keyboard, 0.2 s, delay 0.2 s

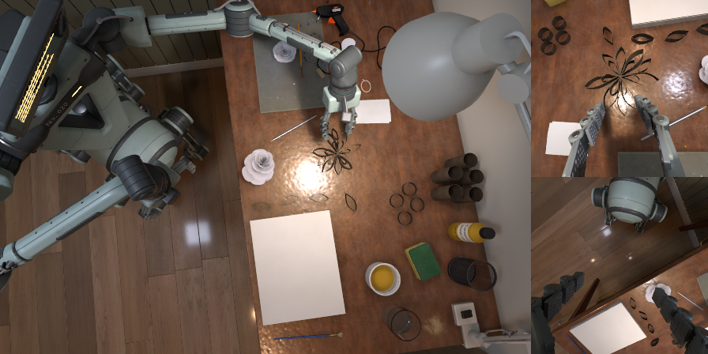R -211 805 68, 0 100 0, 61 0 80, 116. L 217 944 252, 11 90 -42, -97 0 -25, 57. Camera 1774, 1 99 12, 100 -1 0

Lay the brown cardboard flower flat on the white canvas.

L> a16 r1 s42 x4
